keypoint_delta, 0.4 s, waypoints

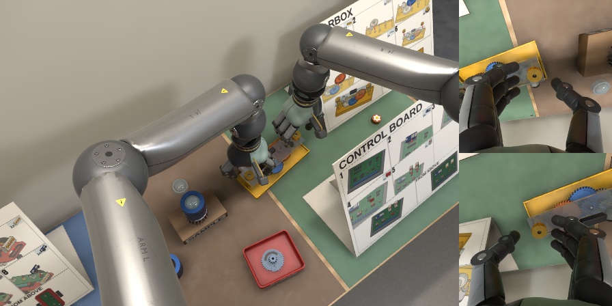R 135 889 520, -1 100 0, -89 -1 -45, 50, tips 0 -34 145, 23 33 146, 0 33 146, -23 33 146. L 2 887 409, 0 100 0, -95 0 -32, 50, tips 0 34 145, 23 -33 147, 0 -33 146, -23 -32 146. Base. Camera 961, -4 89 46, 100 5 0

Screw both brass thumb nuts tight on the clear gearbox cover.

R502464501503501502495501498t500500500i500500500m500500500r500500500 L499464495t500501500i500500500m500500500r500500500 B500500500
